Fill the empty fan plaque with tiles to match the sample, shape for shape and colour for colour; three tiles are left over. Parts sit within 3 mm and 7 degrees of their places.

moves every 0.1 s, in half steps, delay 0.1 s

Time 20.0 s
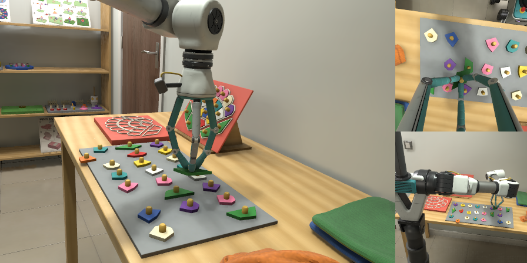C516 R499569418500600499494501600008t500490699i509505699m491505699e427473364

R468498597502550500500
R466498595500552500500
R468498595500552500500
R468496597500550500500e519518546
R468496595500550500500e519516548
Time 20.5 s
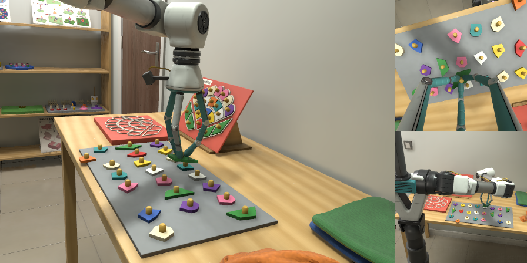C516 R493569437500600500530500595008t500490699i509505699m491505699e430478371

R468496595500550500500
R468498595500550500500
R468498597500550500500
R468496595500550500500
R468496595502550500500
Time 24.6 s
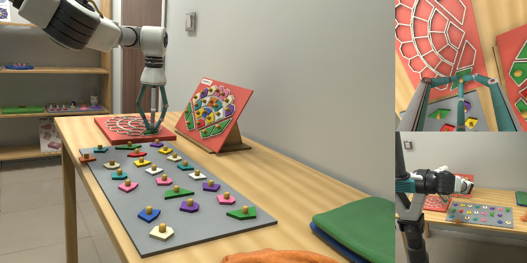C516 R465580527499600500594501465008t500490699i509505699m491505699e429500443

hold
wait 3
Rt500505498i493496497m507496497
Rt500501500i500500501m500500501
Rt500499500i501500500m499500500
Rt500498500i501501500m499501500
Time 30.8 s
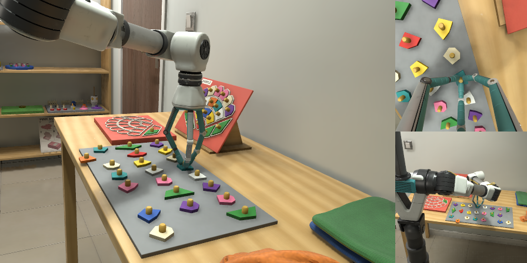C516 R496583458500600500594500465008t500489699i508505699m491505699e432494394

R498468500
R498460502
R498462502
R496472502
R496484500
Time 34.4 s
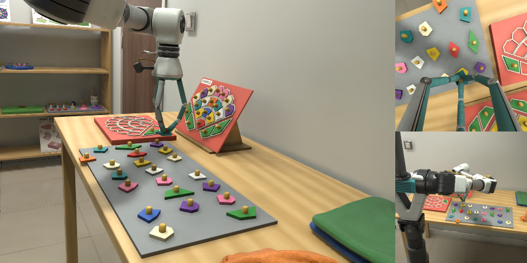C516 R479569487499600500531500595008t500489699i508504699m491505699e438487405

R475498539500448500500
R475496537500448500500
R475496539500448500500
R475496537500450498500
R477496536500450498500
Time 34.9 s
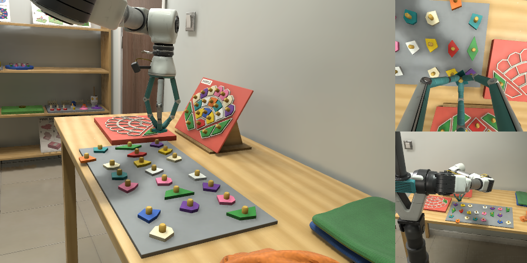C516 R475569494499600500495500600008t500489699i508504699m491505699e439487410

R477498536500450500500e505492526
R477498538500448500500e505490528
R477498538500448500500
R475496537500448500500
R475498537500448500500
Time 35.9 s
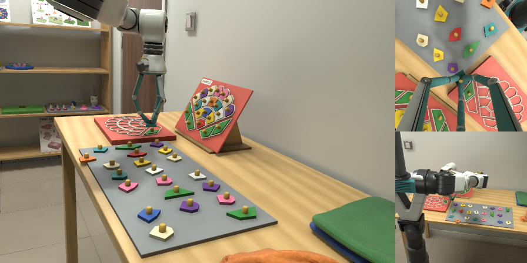C516 R466569509500600499430500572008t500489699i508504699m491505699e440485421

R475498537500450500500
R475498537500448500500
R475498537502448500500
R477498536502448498500
R477500538502450498500
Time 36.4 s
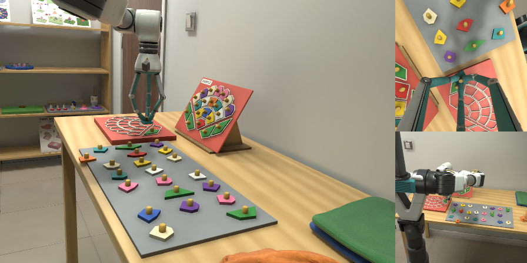C516 R462569517500600500409500542008t500489699i508504699m491505699e439484428

R477500538500450498500e499490534
R477502536500448500500
R477502536500448500500
R475504535500448500500
R475504537500448500500
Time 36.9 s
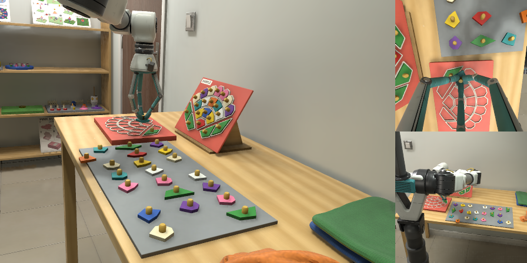C516 R457570524500600500400500507008t500489699i508504699m491505699e439483434

R477506536500450500500
R479510534500452500500
R479514532500456500500
R484518524500466498500
R488520516500476498500
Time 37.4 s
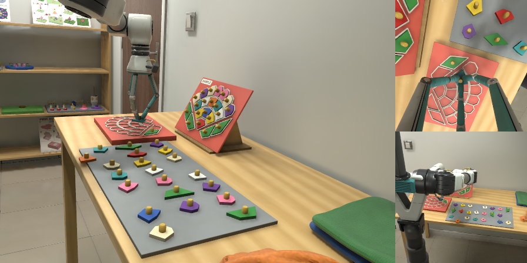C516 R453572531500600500404500473008t500489699i508504699m491505699e437483441

R494518506
R496512502
hold
hold
hold
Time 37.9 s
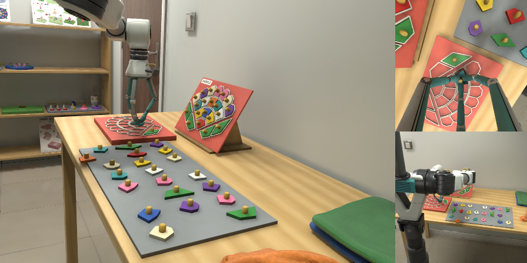C516 R453575532501600500406500466008t500489699i508504699m491505699e436484443

R496502500500498500500i488493495m513491494
R496508498
R496514498
R498518500
R498520500
R498518500
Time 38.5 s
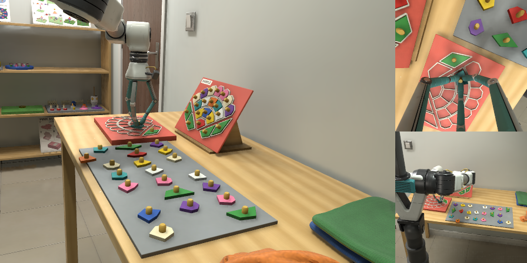C516 R453578532500600500406500465008t500489699i508505699m491505699e436485443

R498514500
R498510500
hold
R496504500
hold
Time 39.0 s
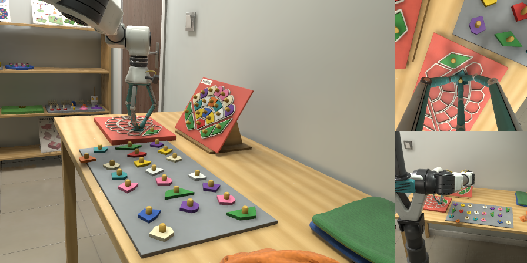C516 R453581532500600500406500465008t500489699i508505699m491505699e435487444

Ri489492495
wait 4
R498498500
hold
hold
Rt500505498i494496498m507496497
Rt500499500i500500501m501500500
Ri501500500m499500500
R498500500t500499500i502501500m499501500
Rt500498500m498501500
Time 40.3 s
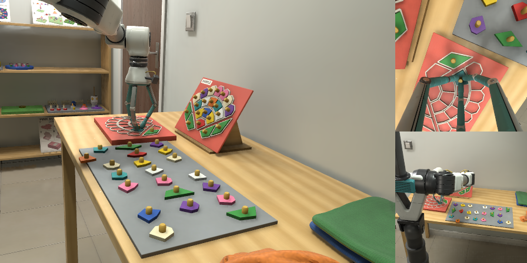C516 R452581532500600500406500465011t500487699i509505700m489505699e435487444

Rt500497500i503501500m498501500
Rt500495500i506504500m495503500
Rt500497500i507504500m494504500
Ri507504500
Ri505503501m496503501
R498492500i500500501
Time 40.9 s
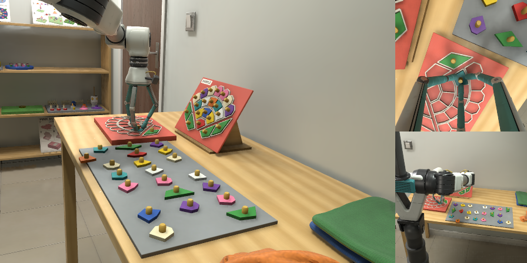C516 R453581532500600500406500465022t500483699i515509699m485508699e435487444

R498478500500502502500t500502499i496498499m502499499
R502460490500506502500t500507498i490494496m509495497
R507442472500510500500t500510497i487492495m514492495
R515440442500512500500t500507498i491495497m510494497e529468435
R522448412500514500500t500493502i506504503m493504503
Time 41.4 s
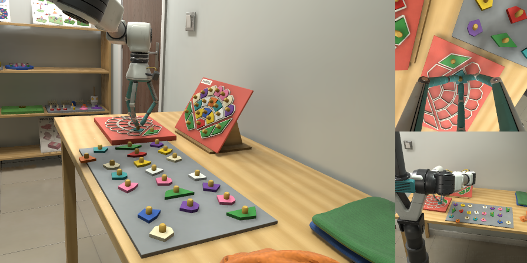C516 R453576530500600500405500467008t500489697i509505696m491505696e436485442

R530464385500514500500
R533476373500516500500
R533488367500514500500
R535494367498514502500
R535496367498514502500
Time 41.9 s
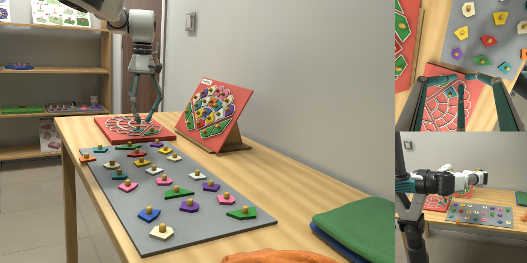C516 R459569509500600501403501477022t500482699i515509699m485508699e441481419

R535496369498514502500e492480386
R533498369500514500500e488478388
R533498367500514500500
R533500367500516500500
R535500367498516500500
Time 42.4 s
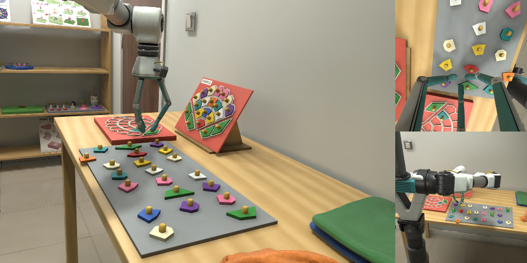C516 R467569482500600500401500487022t500482699i515509699m485509699e440477396

R535504367498514500500
R535512369498514500500
R532524383500510500500
R524538409500508500500
R515542442
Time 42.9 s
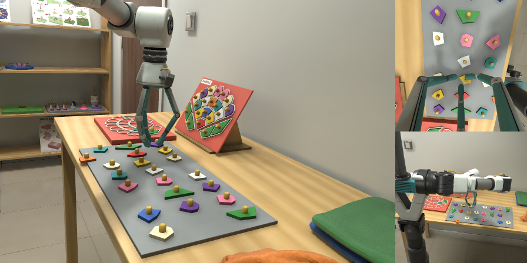C516 R475571455500600500400500497022t500482699i515509699m485509699e434474377

R505538470
R500524488
R498512496
hold
hold
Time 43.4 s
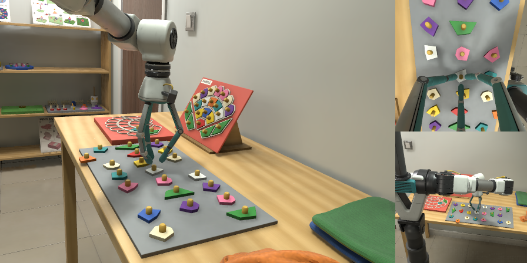C516 R477578448499600500400499499022t500482699i515509699m485509699e432475373

hold
R498502502
R498508502
R496516502
R496522502
R496520502
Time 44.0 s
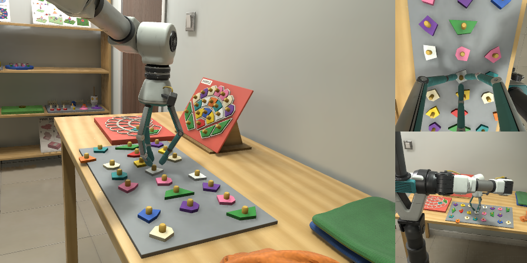C516 R477580448500600500400500499022t500482699i515509699m485509699e432476374

R498514502500502498500
hold
R496502500
hold
Rt500502500i498499500m502499500
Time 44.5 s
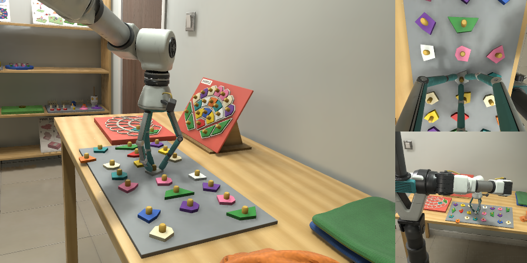C516 R477583448500600500400500499022t500482699i515509699m485509699e432478374

Rt500504500i496498500m504498500
hold
Rt500504500i496498500m504498500
Rt500504500i496498500m504498500
Rt500504500i496498500m504498500
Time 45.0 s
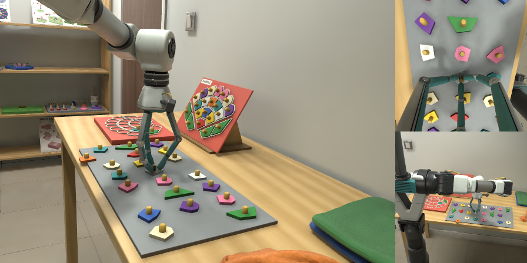C516 R477583448500600500400500499014t500487699i511507699m489506699e431478374

Rt500499500i500499500m501500500
Rt500503499i495497498m505497498
R498498502t500508497i490494496m510494496
Rt500512496i486492494m513492494
R498496502
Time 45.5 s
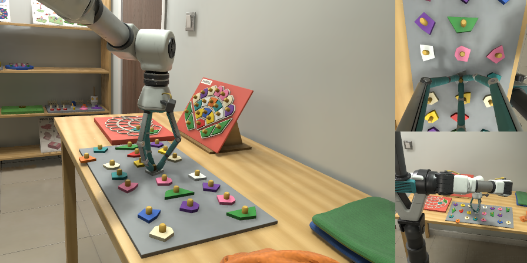C516 R477583448500600500400500499009t500489699i509505699m491505699e431478374

R498490500t500510496e504490500
R498480500
R498468500
R498458502t500509497m513492495
R496462500
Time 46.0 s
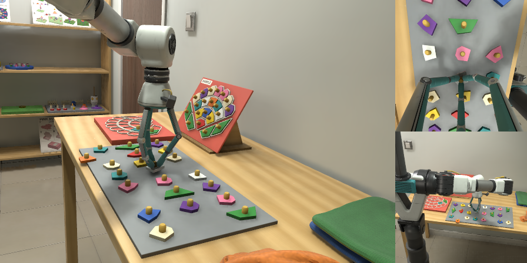C516 R477580448500600500400500499008t500489698i508505699m491505699e432476374

R496472500
R498484500
hold
hold
hold
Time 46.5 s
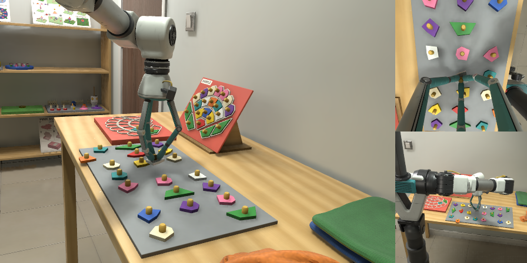C516 R477576448500600500400500499008t500489698i508505699m491505699e432474373

R496486502500506502500
R496476506500514502500
R490466520500528500500
R483462540498540500500
R473466565498546500500
R468472585500550500500
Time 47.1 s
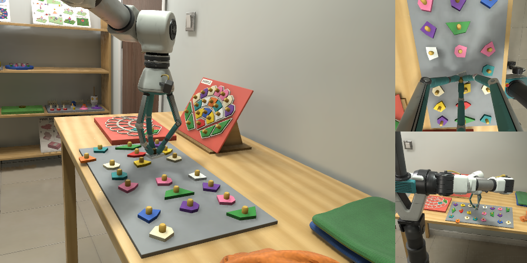C516 R476572450500600500401500512008t500489698i508505699m491505699e432473374

R464482595500552500500
R460488599500552500500
R460492601500552500500
R460494601500552500500e519520572
R462496601500552500500
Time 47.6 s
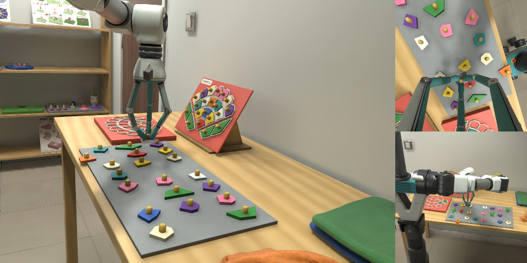C516 R469569468500600500411500546008t500489698i508505699m491505699e436477385

R462496601500550500500
R462498601500550500500
R460498601500552500500
R460498601500552500500
R460498601502552498500
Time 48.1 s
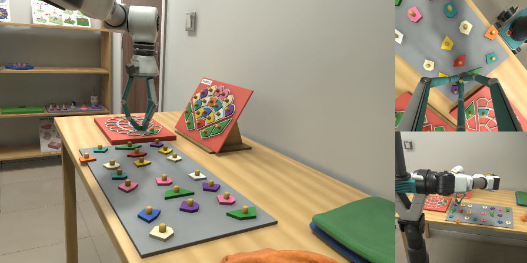C516 R462569489499600500433500574008t500489698i508505699m491505699e439482401

R460496601502552498500
R460498599502552498500e498518586
R460498601500552500500
R462498599500550500500
R462500601500550500500
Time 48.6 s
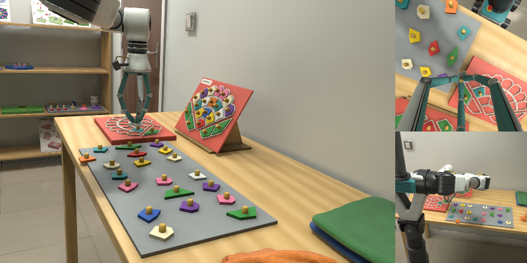C516 R454569509500600500464500593008t500489698i508505699m491505699e439486419

R460502601502550500500
R460506599500550500500
R462510597500546498500
R468518583500534498500
R475524563502524498500
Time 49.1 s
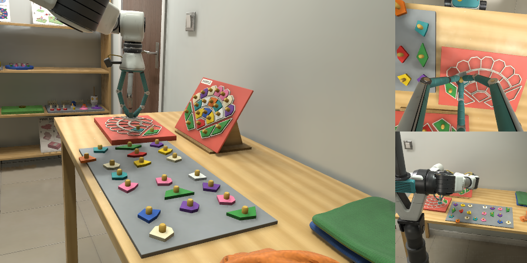C516 R447570529499600500498500600008t500489698i508505699m491505699e435491438

R483526538
R490522518
hold
hold
R498500500
